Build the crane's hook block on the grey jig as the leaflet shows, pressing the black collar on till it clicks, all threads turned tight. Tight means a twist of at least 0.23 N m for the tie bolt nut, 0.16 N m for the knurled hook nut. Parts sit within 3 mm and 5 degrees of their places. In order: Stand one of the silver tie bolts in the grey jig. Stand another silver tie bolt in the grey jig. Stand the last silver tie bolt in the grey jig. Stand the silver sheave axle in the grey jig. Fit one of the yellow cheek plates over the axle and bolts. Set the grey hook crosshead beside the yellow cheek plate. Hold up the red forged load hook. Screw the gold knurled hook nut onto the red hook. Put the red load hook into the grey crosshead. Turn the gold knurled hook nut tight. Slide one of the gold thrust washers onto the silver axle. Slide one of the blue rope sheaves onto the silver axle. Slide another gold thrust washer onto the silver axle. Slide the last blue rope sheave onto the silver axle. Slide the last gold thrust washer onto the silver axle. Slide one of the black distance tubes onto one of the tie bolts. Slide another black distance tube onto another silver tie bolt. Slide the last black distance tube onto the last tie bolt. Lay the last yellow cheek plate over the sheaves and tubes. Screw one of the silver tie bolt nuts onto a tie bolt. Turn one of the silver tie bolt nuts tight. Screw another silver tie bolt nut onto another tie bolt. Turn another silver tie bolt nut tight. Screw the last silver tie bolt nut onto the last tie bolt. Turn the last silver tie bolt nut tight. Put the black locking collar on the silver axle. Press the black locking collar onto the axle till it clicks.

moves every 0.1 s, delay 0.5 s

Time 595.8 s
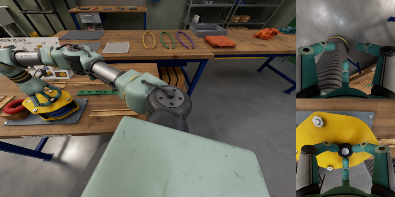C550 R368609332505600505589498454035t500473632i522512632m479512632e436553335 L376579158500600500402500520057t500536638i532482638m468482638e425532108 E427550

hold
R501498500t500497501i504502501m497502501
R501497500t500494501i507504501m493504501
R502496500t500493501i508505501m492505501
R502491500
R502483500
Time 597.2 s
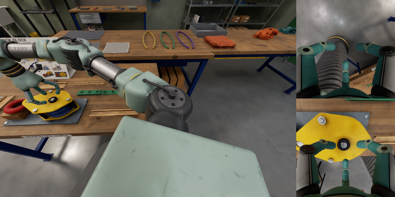C550 R370600332505600505589498454064t500462641i535520643m464520643e437548336 L376579158500600501402500520057t500536638i532482638m468482638e425532108 E427550

R566475496498500501500e546497530
R557477496498500501500
R542483497
R525489498
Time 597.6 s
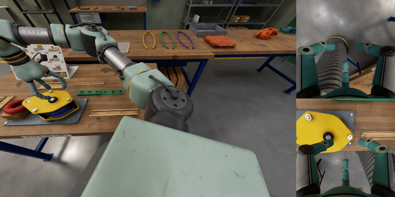C550 R387588330502600503589499454070t500458645i537522645m463522645e450542349 L376579158500600501402500520057t500536638i532482638m468482638e425532108 E427550

hold
R504498500
hold
hold
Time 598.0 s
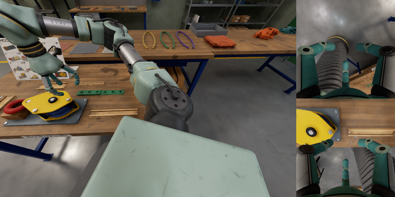C550 R406580329500600501589500454070t500457645i537522645m463522645e465541360 L376579158500600500402500520057t500536638i532482638m468482638e424532108 E427550

E502499
E517497
E545493
E581488
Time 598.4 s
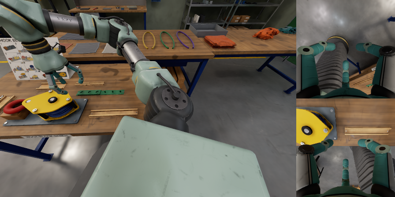C550 R411579329500600500589500454070t500457645i537522645m463522645e469540362 L375579158500600500402500520057t500536638i532482638m468482638e424532108 E427550

E613483
E634480
E640479
E630480
E605484
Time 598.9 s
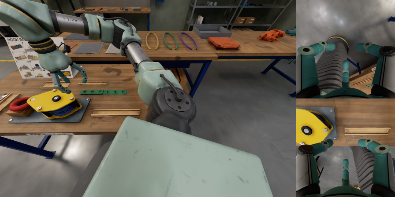C550 R416579333500600500586500450070t500457645i537522645m463522645e476540363 L372579165500600500403500525057t500536638i532482638m468482638e418532112 E430550

E569489
hold
hold
hold
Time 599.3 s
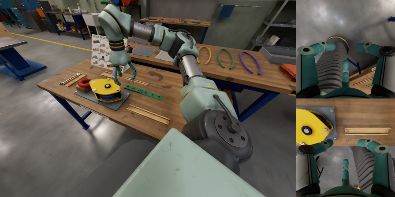C546 R476580359500600500552500415070t500457645i537522645m463522645e543542357 L357581231500600500426500568057t500536638i532482638m468482638e373534163 E458545

hold
hold
hold
hold
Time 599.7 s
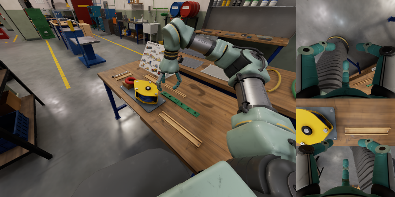C542 R524582358500600500519500402070t500457645i537522645m463522645e586543332 L367582281501600500455500589057t500536638i532482638m468482638e358535212 E479542

hold
hold
hold
hold
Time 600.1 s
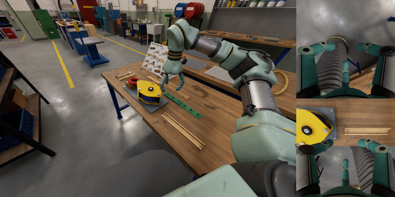C542 R526582358500600500517500401070t500457645i537522645m463522645e588543331 L368582283501600500457500590057t500536638i532482638m468482638e358535214 E480542

hold
hold
hold
hold
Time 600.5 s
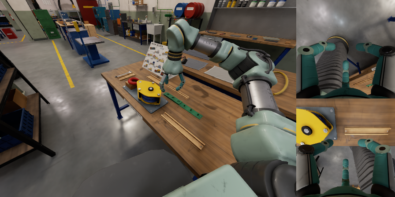C542 R526582358500600500517500401070t500457645i537522645m463522645e588543331 L368582283501600500457500590057t500536638i532482638m468482638e358535214 E480542

done
